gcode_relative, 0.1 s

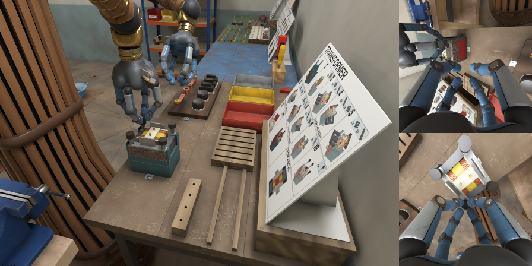R 409 -30 161, 0 0 -100, -98 -18 0, 19, tips 0 -20 179, 20 0 179, 0 19 179, -20 0 179. L 442 173 205, 6 -70 -71, -75 44 -50, 35, tips 0 28 179, 27 0 179, 0 -28 179, -28 0 178. Base. Camera 788 -573 542, -27 77 -58, 95 32 0

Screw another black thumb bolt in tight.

T1 G91 G1 X-0.2 Y0.1 Z-2.6 A0.0 B0.0 C3.6 S9.2
T1 M100 (thumb) 0.0 4.3 -3.0
T1 M100 (index) -6.7 0.0 -4.5
T1 M100 (middle) 0.0 -6.6 -4.4
T1 M100 (ring) 6.7 0.0 -4.5
T2 G91 G1 X0.0 Y0.0 Z0.0 A0.0 B0.0 C0.0 S36.0
